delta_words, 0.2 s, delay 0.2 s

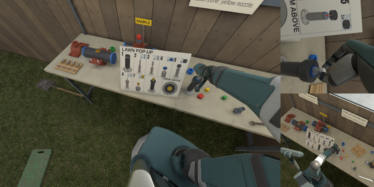R 361 482 388, 51 84 19, -30 -4 95, 2, tips 16 34 124, 17 57 125, 7 44 63. Base. Camera 658, 0 88 48, 100 0 0

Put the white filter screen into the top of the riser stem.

R down 5 tipaway 0 close 2t502508498i501490496m500501499 B500500500
